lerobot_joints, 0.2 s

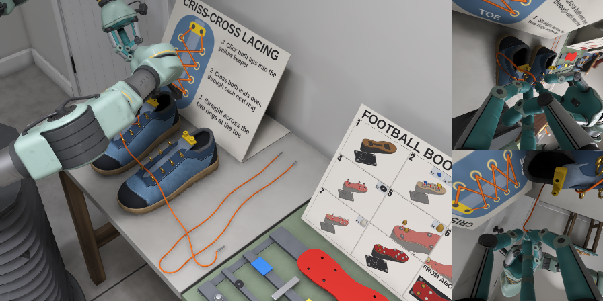R joints 111 6 -113 68 -24 50 11, 556 181 211, -7 84 -54, -100 -7 2, 13, tips 0 -18 146, 12 7 147, -11 6 146. L joints 101 58 -81 97 -87 83 -4, 539 217 200, 25 -61 -75, 87 -19 45, 9, tips 0 -28 100, 4 -1 145, -4 -1 145. Torso joints 203. Base. Camera 461 -954 1000, 18 69 -70, 97 -26 0
{"right_j1.pos": 111.5, "right_j2.pos": 6.4, "right_j3.pos": -112.6, "right_j4.pos": 67.9, "right_j5.pos": -24.1, "right_j6.pos": 50.2, "right_j7.pos": 11.4, "right_grip.pos": 9, "right_thumb_x.pos": 0.0, "right_thumb_y.pos": -17.5, "right_thumb_z.pos": 146.3, "right_index_x.pos": 11.9, "right_index_y.pos": 6.7, "right_index_z.pos": 146.5, "right_middle_x.pos": -11.2, "right_middle_y.pos": 6.2, "right_middle_z.pos": 146.4, "left_j1.pos": 100.6, "left_j2.pos": 57.8, "left_j3.pos": -80.7, "left_j4.pos": 96.9, "left_j5.pos": -87.4, "left_j6.pos": 83.1, "left_j7.pos": -4.2, "left_grip.pos": 6, "left_thumb_x.pos": 0.0, "left_thumb_y.pos": -27.7, "left_thumb_z.pos": 99.6, "left_index_x.pos": 4.4, "left_index_y.pos": -1.2, "left_index_z.pos": 144.6, "left_middle_x.pos": -4.3, "left_middle_y.pos": -1.3, "left_middle_z.pos": 144.6, "t1.pos": 202.8, "forward.pos": 0.0, "left.pos": 0.0, "turn_left.pos": 0.0}

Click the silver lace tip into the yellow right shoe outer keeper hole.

{"right_j1.pos": 109.9, "right_j2.pos": 2.3, "right_j3.pos": -112.4, "right_j4.pos": 60.1, "right_j5.pos": -26.6, "right_j6.pos": 58.5, "right_j7.pos": 5.6, "right_grip.pos": 10, "right_thumb_x.pos": 0.0, "right_thumb_y.pos": -17.6, "right_thumb_z.pos": 146.3, "right_index_x.pos": 11.7, "right_index_y.pos": 6.8, "right_index_z.pos": 146.1, "right_middle_x.pos": -11.4, "right_middle_y.pos": 6.4, "right_middle_z.pos": 146.6, "left_j1.pos": 100.6, "left_j2.pos": 57.8, "left_j3.pos": -80.7, "left_j4.pos": 96.9, "left_j5.pos": -87.4, "left_j6.pos": 83.0, "left_j7.pos": -4.2, "left_grip.pos": 10, "left_thumb_x.pos": 0.0, "left_thumb_y.pos": -27.7, "left_thumb_z.pos": 99.7, "left_index_x.pos": -9.0, "left_index_y.pos": -1.2, "left_index_z.pos": 137.8, "left_middle_x.pos": 8.7, "left_middle_y.pos": 0.8, "left_middle_z.pos": 136.9, "t1.pos": 202.8, "forward.pos": 0.0, "left.pos": -0.2, "turn_left.pos": 0.0}
